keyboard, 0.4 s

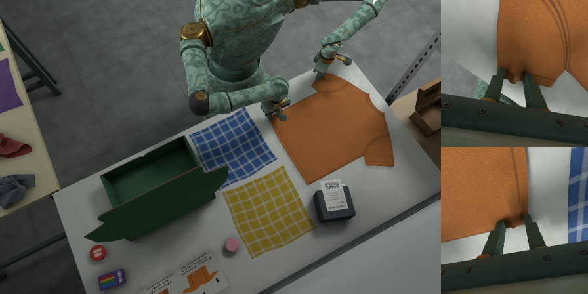R 158 1396 699, 1 100 -2, -89 0 -45, 32. L 371 1396 893, 0 100 1, -55 0 -83, 32. Base. Camera 2210, -4 93 37, 100 5 0

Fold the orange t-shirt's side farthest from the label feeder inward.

R> d5 w2 x14 L> a3 s5 x14
